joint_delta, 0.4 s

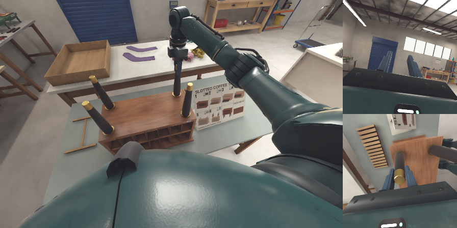R joints 77 21 -56 57 62 -108 116, 604 -208 420, -1 -1 -100, -100 -3 1, 27. L joints 75 68 -54 128 -9 -50 85, 521 260 782, 89 -9 46, -10 -100 0, 42. Torso joints 486. Base. Head -17 52. Camera 101 -22 747, 59 -18 -79, -29 -96 0

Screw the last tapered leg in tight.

R495499509501490496571473 B500500500
